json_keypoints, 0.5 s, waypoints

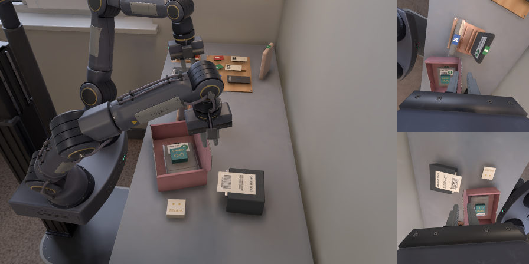R 544 -137 248, 5 16 -99, -94 -33 -10, 19. L 432 176 246, 14 -9 -99, 94 33 10, 19. Base. Camera 612 -760 876, -11 72 -69, 99 16 0
{"right": {"points": [537.7, -156.4, 365.8, 562.1, -130.3, 249.6, 525.4, -143.2, 245.6]}, "left": {"points": [415.6, 187.2, 364.2, 450.8, 182.6, 247.9, 413.9, 169.5, 243.9]}, "base": [0.0, 0.0, 0.000]}

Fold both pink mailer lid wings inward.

{"right": {"points": [537.1, -156.6, 357.1, 561.4, -130.6, 240.8, 524.6, -143.4, 236.9]}, "left": {"points": [415.8, 187.2, 355.4, 451.0, 182.5, 239.1, 414.1, 169.4, 235.2]}, "base": [-0.1, 0.1, 0.000]}
